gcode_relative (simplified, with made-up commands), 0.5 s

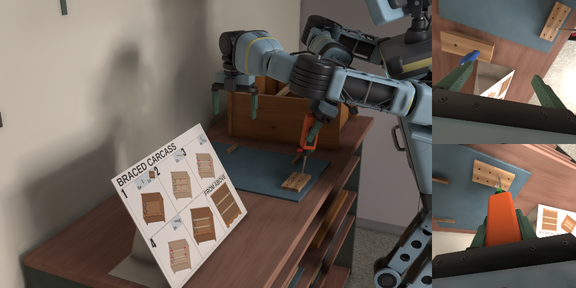R 371 51 189, 46 9 -89, -29 96 -5, 42. L 589 115 273, 1 1 -100, -98 20 -1, 110. Base. Camera 327 1579 750, 20 -91 -36, -98 -21 -2

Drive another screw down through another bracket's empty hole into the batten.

T1 G91 G1 X-2.2 Y0.0 Z13.2 A0.0 B0.0 C0.0 S31.9
